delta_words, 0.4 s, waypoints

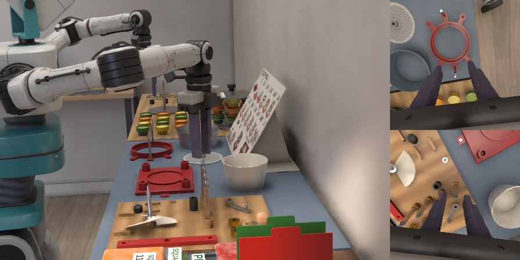R -2 419 1363, -1 100 0, 58 1 82, 34. L -194 358 1901, -1 100 0, -100 -1 1, 53. Base. Camera 571, -1 26 97, 100 4 0

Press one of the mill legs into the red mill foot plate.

R right 1 tipaway 0 L right 29 down 29 away 79 ccw 24 close 13 B500500500
